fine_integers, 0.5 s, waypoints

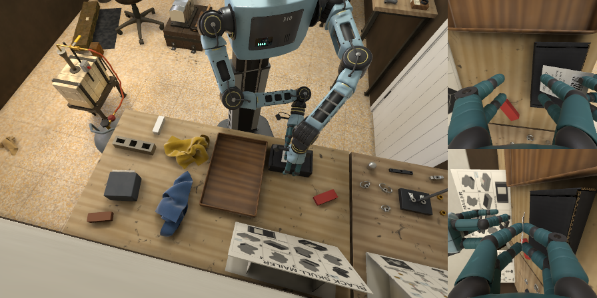R 453 21 126, 78 -37 -50, -45 21 -87, 0, tips 19 -5 131, 19 7 131, -19 5 131, -19 -7 131. L 547 -23 137, 8 -4 -100, -91 42 -9, 55, tips 19 36 131, 19 -35 131, -19 -35 131, -19 35 131. Base. Camera 868 -375 1054, -45 10 -89, 24 97 -1
45341,2130,12562,-12555,19733,-11445,0,1878,-484,13086,1857,660,13104,-1857,461,13103,-1857,-705,13065,54656,-2298,13745,-16690,26026,-1204,5502,1852,3574,13140,1857,-3548,13095,-1857,-3523,13108,-1857,3542,13111,0,0,0

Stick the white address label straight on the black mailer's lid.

45443,1935,12472,-12569,19712,-11405,2,1910,298,12716,1857,-758,12354,-1857,-755,12501,-1857,418,12543,54666,-2274,13742,-16691,26024,-1190,5544,1852,3595,13142,1857,-3584,13098,-1857,-3547,13106,-1857,3569,13110,6,12,2
